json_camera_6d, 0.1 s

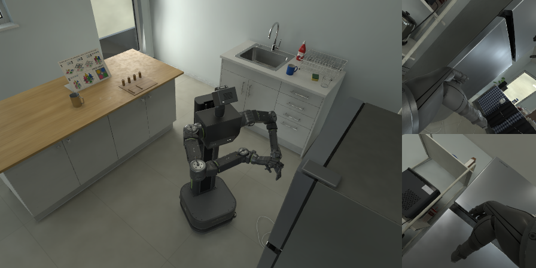R 429 196 1537, 72 69 5, 49 -45 -75, 81, tips 12 -10 103, 18 89 104, 3 89 106, -11 90 102, -23 85 87. L 495 274 1884, -76 41 -51, -65 -52 55, 81, tips 12 10 103, 18 -89 104, 4 -89 105, -11 -90 102, -23 -86 87. Base. Camera 2287, 4 -75 -66
{"right": {"position": [0.429, 0.196, 1.537], "rotation": [0.491, -0.565, 0.663, 0.489, -0.451, -0.746], "gripper": 0.081, "thumb": [0.012, -0.010, 0.103], "index": [0.018, 0.089, 0.104], "middle": [0.003, 0.089, 0.106], "ring": [-0.011, 0.090, 0.102], "little": [-0.023, 0.085, 0.087]}, "left": {"position": [0.495, 0.274, 1.884], "rotation": [0.036, -0.747, -0.664, -0.652, -0.521, 0.551], "gripper": 0.081, "thumb": [0.012, 0.010, 0.103], "index": [0.018, -0.089, 0.104], "middle": [0.004, -0.089, 0.105], "ring": [-0.011, -0.090, 0.102], "little": [-0.023, -0.086, 0.087]}, "base": [0.000, 0.000, 0.000]}

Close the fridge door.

{"right": {"position": [0.428, 0.195, 1.538], "rotation": [0.490, -0.564, 0.665, 0.494, -0.449, -0.745], "gripper": 0.081, "thumb": [0.012, -0.010, 0.103], "index": [0.018, 0.089, 0.104], "middle": [0.003, 0.090, 0.106], "ring": [-0.011, 0.090, 0.102], "little": [-0.024, 0.087, 0.086]}, "left": {"position": [0.495, 0.274, 1.884], "rotation": [0.036, -0.746, -0.664, -0.652, -0.521, 0.550], "gripper": 0.081, "thumb": [0.013, 0.010, 0.103], "index": [0.018, -0.089, 0.104], "middle": [0.004, -0.090, 0.105], "ring": [-0.011, -0.090, 0.102], "little": [-0.023, -0.088, 0.086]}, "base": [0.000, 0.000, 0.000]}
